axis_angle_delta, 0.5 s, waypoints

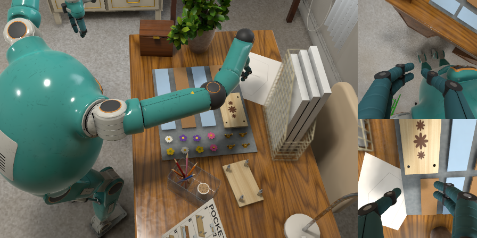R 656 -292 96, 0 0 -100, -78 62 0, 66, tips 0 -42 146, 12 41 146, -12 41 146. L 253 148 321, 0 1 -100, -26 -97 -1, 14, tips 0 16 146, 12 -14 147, -12 -14 147. Base. Camera -238 -764 1271, 42 35 -84, 70 -72 5

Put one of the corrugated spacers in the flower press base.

right position: 0.0 0.1 0.0; rotation: -0.94 0.30 0.16 0.1; gripper: 6.7; thumb: 0.0 0.0 -0.1; index: 0.0 0.0 0.0; middle: 0.0 0.1 0.0
left position: 0.0 0.0 0.0; rotation: -0.97 0.21 -0.15 0.1; gripper: 1.4; thumb: 0.0 0.1 0.0; index: 0.0 -0.1 0.0; middle: 0.0 -0.1 0.0
base: 1.3 6.7 -0.5
